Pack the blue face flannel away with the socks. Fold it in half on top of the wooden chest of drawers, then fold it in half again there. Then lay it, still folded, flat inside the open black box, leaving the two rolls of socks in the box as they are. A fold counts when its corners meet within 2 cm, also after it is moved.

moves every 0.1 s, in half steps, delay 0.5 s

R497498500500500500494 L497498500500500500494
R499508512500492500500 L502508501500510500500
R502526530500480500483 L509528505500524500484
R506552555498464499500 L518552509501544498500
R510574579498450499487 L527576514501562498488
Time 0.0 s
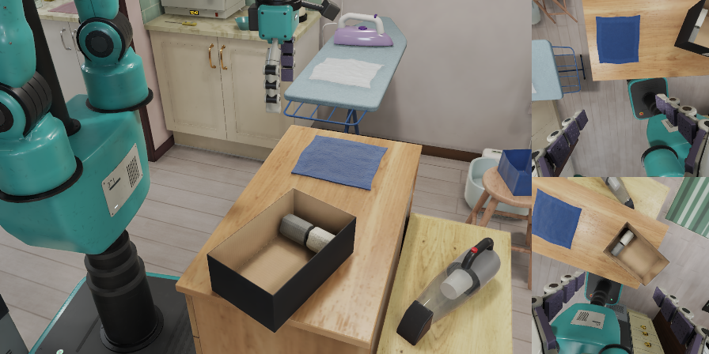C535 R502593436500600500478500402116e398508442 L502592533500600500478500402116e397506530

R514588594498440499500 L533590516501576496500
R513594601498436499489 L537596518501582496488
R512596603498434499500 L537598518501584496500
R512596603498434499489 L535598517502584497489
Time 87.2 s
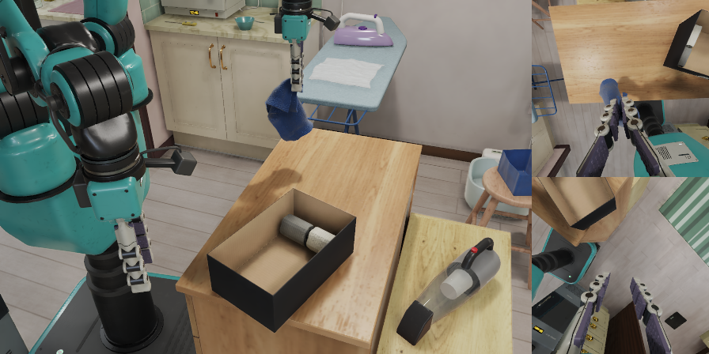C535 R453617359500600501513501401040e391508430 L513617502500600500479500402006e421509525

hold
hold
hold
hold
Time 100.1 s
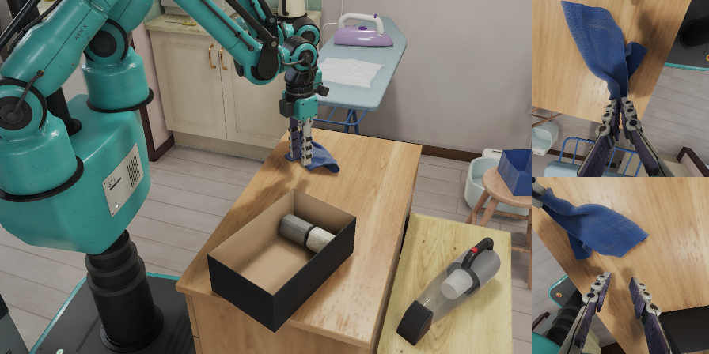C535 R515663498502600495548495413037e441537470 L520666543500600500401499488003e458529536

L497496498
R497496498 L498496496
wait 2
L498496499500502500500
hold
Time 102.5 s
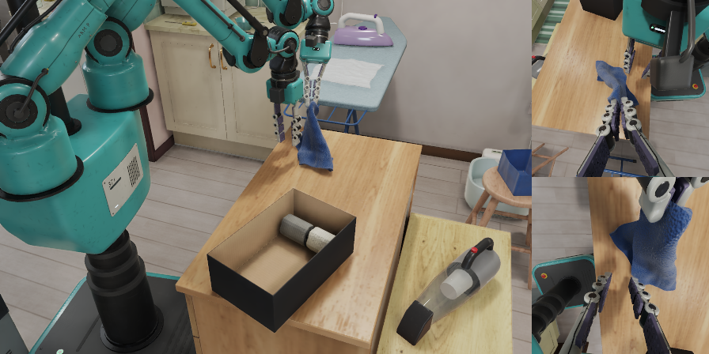C535 R508665523505600497582495443034e437540481 L525650545489585448401491507003e458533551

R478472450500502503503 L509458472513512493500
R469460428502502504503 L513440460521516489500
R464452416502504504500 L518430453525520487500
R461448409504504505500 L518424451527520485500
R462448408 L519422449525522484500
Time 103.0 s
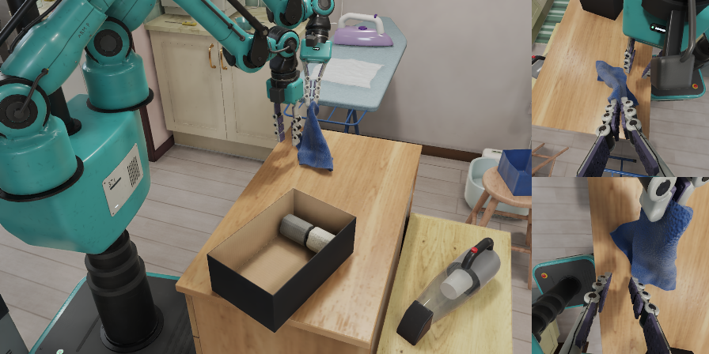C535 R508664522505600497582495443034e437540481 L525650545489585449401491507003e458532551

R465450408502502504500 L520422445524522486500
R469450406 L522420441524524486500
R472450405500502503500 L524420436524526488500
R475450402 L523420431524528488500
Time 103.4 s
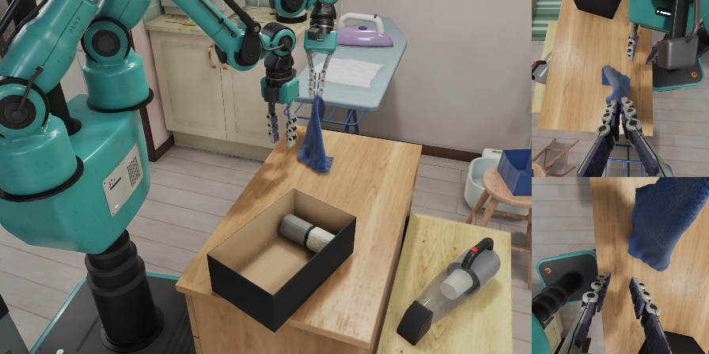C535 R503658511502600498581497442037e434533475 L528640539489591460401495516003e453526544

R477452402 L522420429521530489500
R479452403 L523420427521530489500
R479452403 L523418427521532489500
R481456407 L523424431520530490500
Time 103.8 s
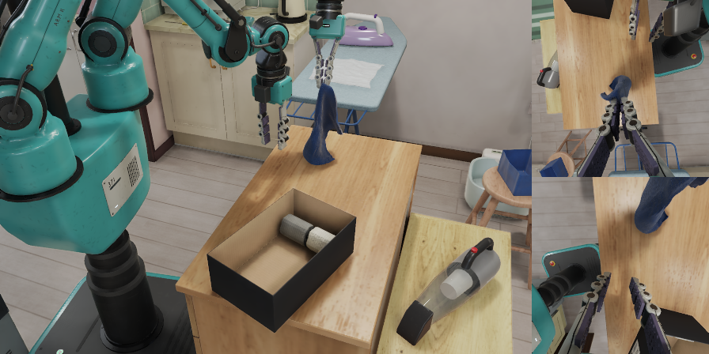C535 R498650496501600500581500441037e427524465 L532628530493597475404500528003e445519536

R484462419 L519434439517526491500
R488470440 L513450454513518493500
R491480465 L508468473508510496500
hold
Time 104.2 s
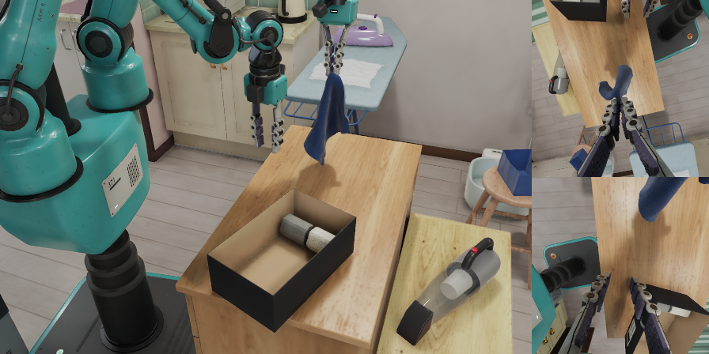C535 R495643480500600500580500440037e420517457 L536615518496599489410501544003e440516529

hold
L498496499500502500500
hold
hold
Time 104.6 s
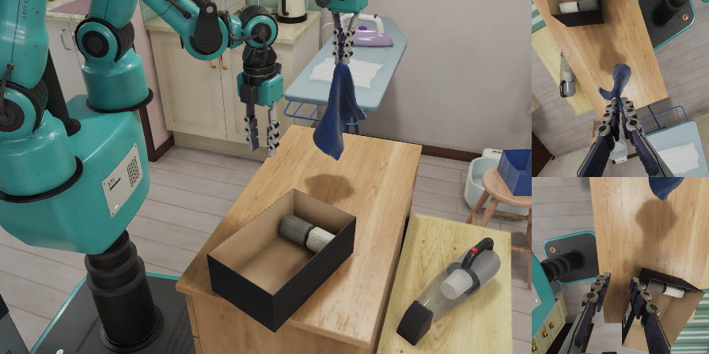C535 R493637468500600500580500440037e413513450 L539606509499600499417500555003e438515524

hold
hold
hold
hold
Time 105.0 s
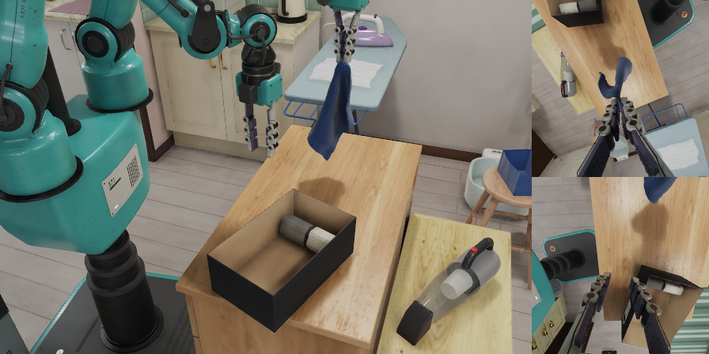C535 R492636466500600500580500440037e412513450 L540604508500600500418500557003e438515524

hold
hold
hold
hold
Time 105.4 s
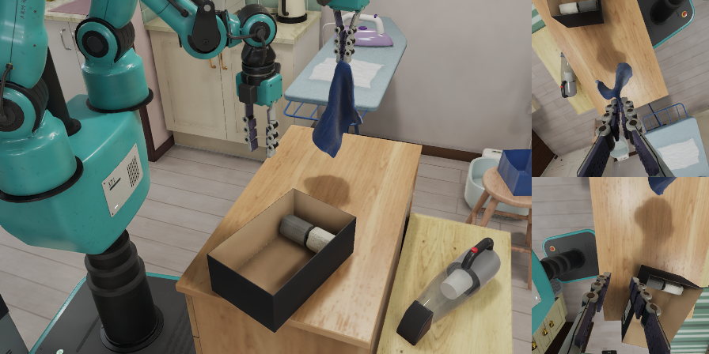C535 R492636466500600500580500440037e412513450 L540604508500600500418500557003e438515524

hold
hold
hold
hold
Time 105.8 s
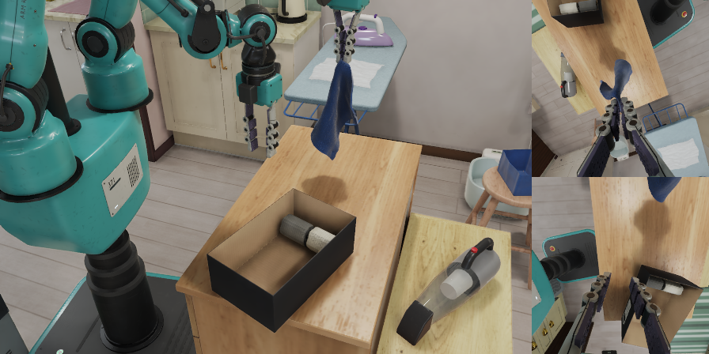C535 R492636466500600500580500440037e412513450 L540604508500600500418500557003e438515524

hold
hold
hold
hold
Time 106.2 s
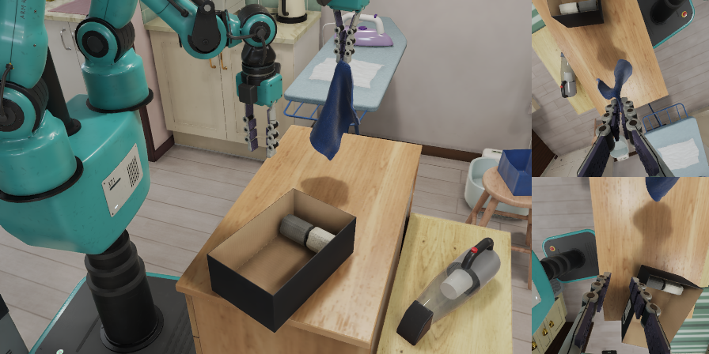C535 R492636466500600500580500440037e412513450 L540604508500600500418500557003e438515524

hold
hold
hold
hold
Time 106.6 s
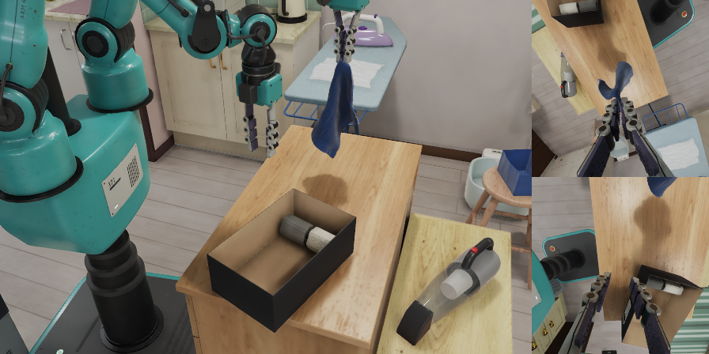C535 R492636466500600500580500440037e412513450 L540604508500600500418500557003e438515524

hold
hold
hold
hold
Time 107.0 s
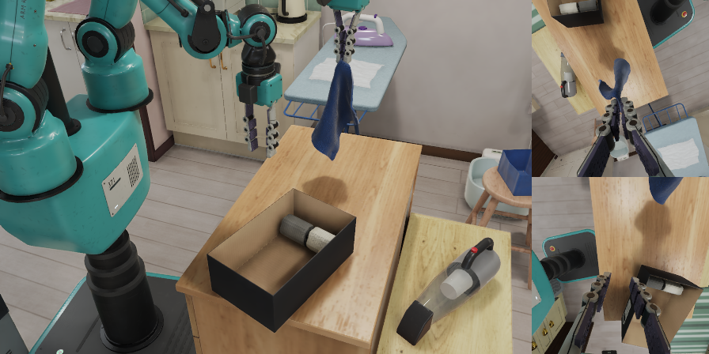C535 R492636466500600500580500440037e412513450 L540604508500600500418500557003e438515524

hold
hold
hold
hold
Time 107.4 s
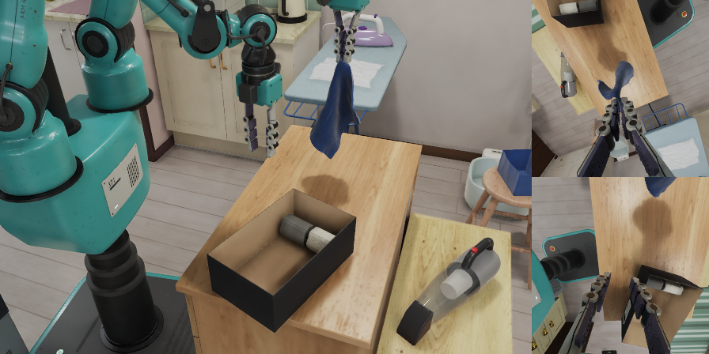C535 R492636466500600500580500440037e412513450 L540604508500600500418500557003e438515524

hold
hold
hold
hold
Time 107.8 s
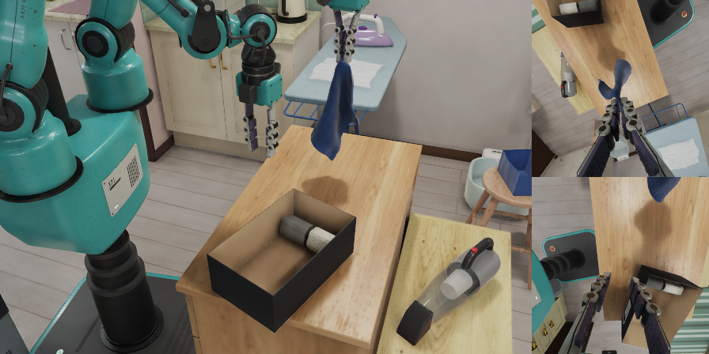C535 R492636466500600500580500440037e412513450 L540604508500600500418500557003e438515524

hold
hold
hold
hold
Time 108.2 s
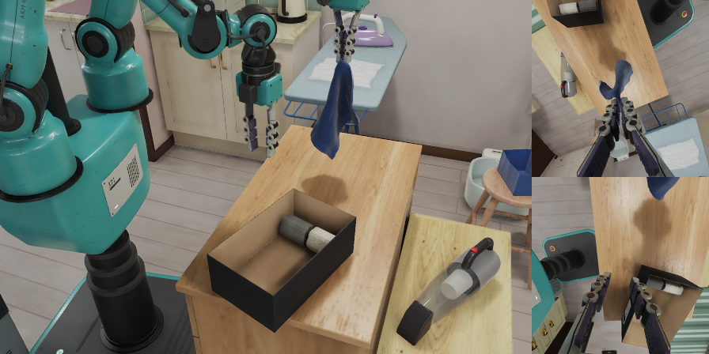C535 R492636466500600500580500440037e412513450 L540604508500600500418500557003e438515524

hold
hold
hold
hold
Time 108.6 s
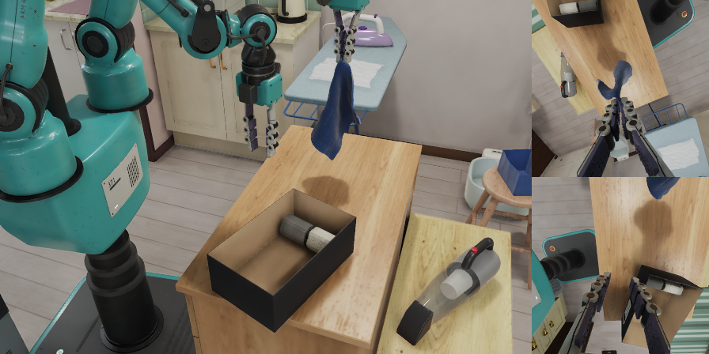C535 R492636466500600500580500440037e412513450 L540604508500600500418500557003e438515524

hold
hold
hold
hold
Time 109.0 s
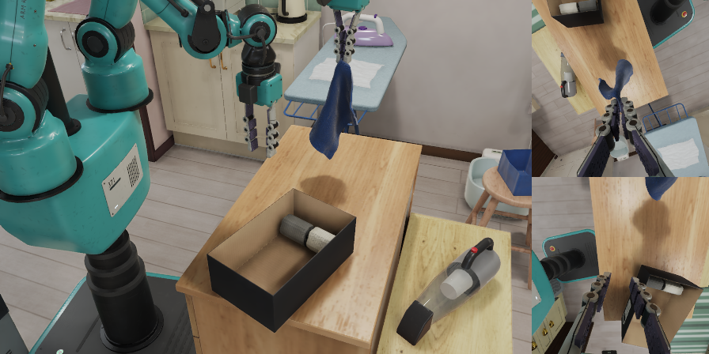C535 R492636466500600500580500440037e412513450 L540604508500600500418500557003e438515524

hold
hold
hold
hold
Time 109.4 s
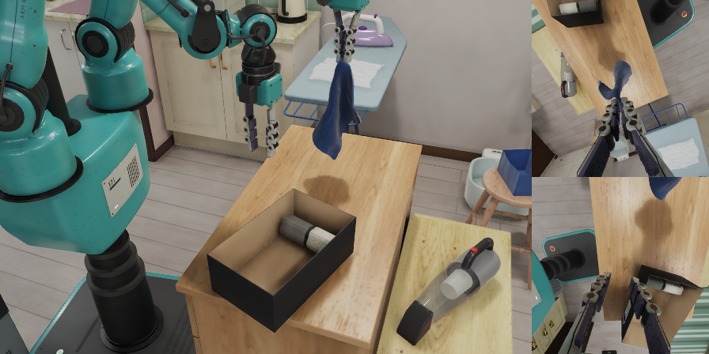C535 R492636466500600500580500440037e412513450 L540604508500600500418500557003e438515524

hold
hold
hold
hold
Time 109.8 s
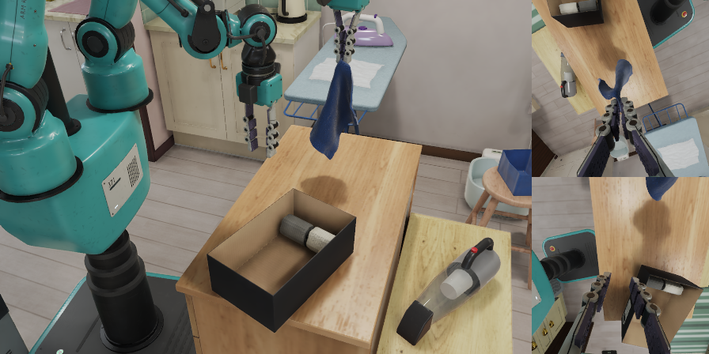C535 R492636466500600500580500440037e412513450 L540604508500600500418500557003e438515524

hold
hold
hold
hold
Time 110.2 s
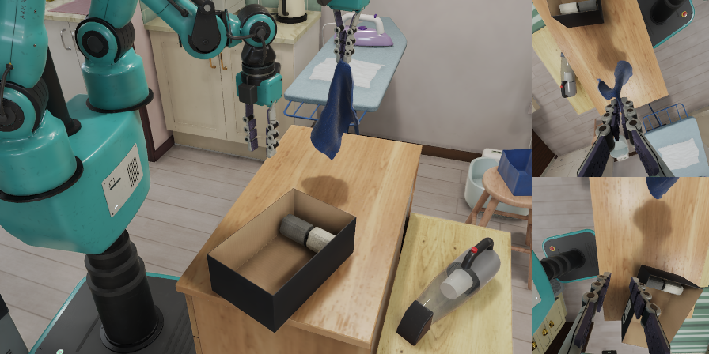C535 R492636466500600500580500440037e412513450 L540604508500600500418500557003e438515524

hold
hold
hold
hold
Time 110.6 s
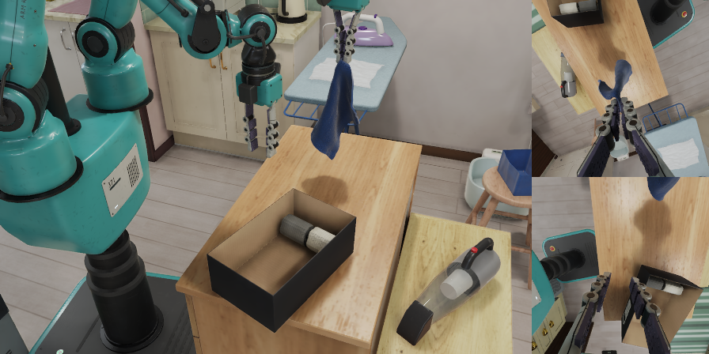C535 R492636466500600500580500440037e412513450 L540604508500600500418500557003e438515524

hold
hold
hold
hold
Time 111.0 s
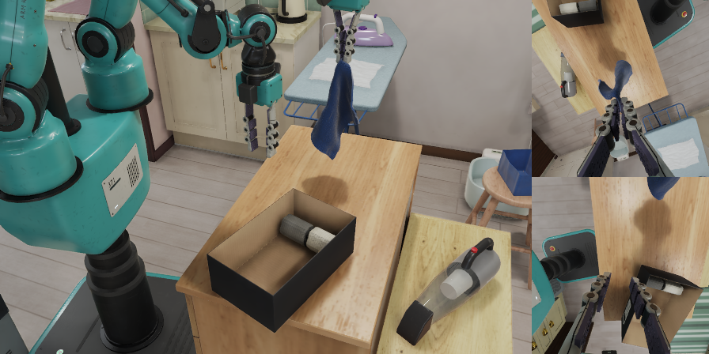C535 R492636466500600500580500440037e412513450 L540604508500600500418500557003e438515524

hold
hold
L506510479
L513524457
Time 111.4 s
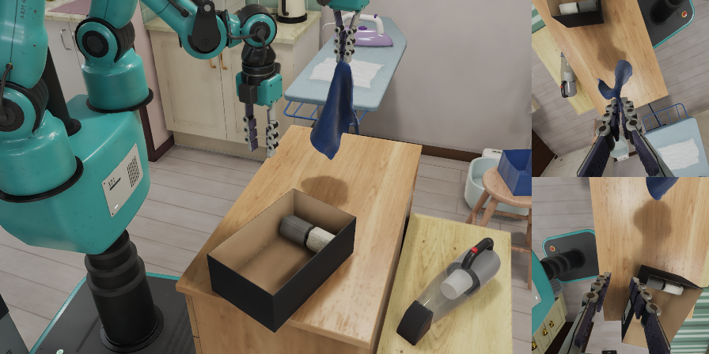C535 R492636466500600500580500440037e412513450 L540604508500600500418500557003e438515524

L524540433
L528550421
L521564430
L507574455
L487580497
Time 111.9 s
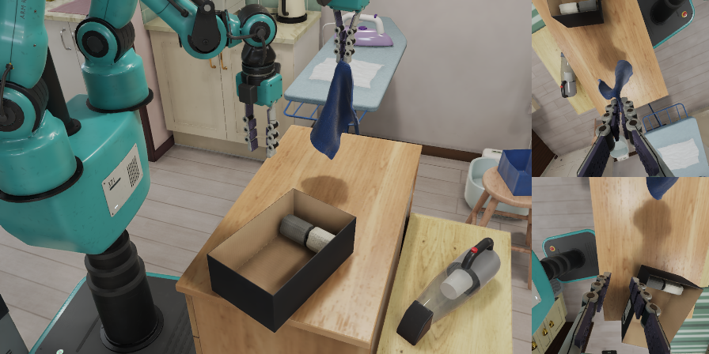C535 R492636466500600500580500440037e412513450 L540604507500600500418500557003e438515524

L470580532
L459580557
L456578564
L456578567500500500500
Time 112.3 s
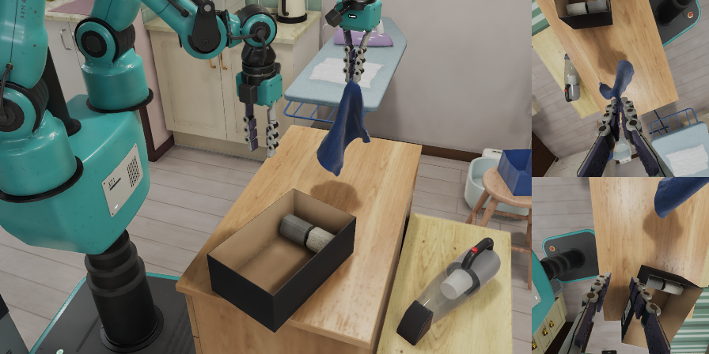C535 R492636466500600500580500440037e412513450 L544611497499600501418499557003e445520519

L456576567
L455574569
L453572570
L453568570
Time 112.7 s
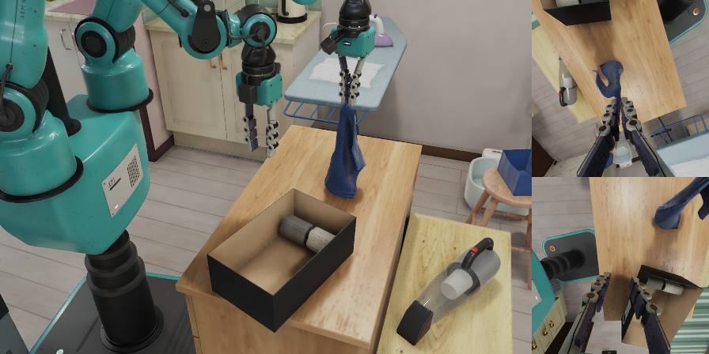C535 R492636466500600500580500440037e412513450 L542627498500600500418500557003e447521519

L453564570
L453558570
L454554573
L453552575
